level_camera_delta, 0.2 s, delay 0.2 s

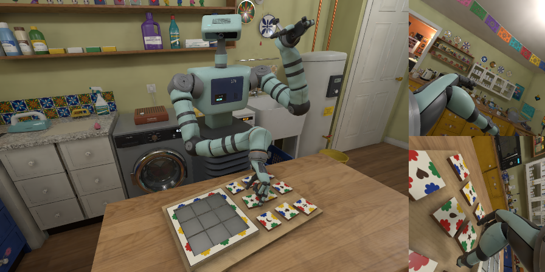R 147 447 504, -42 90 -11, 27 1 -96, 50, tips 13 -3 104, 13 82 105, 5 37 63. L 256 -61 640, -74 10 -66, -61 30 73, 81, tips 13 10 103, 18 -89 104, 3 -89 105. Camera 487, -2 40 92, 100 5 0

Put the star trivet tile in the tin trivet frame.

R500509500500500500499t500500500i500500500m500500500
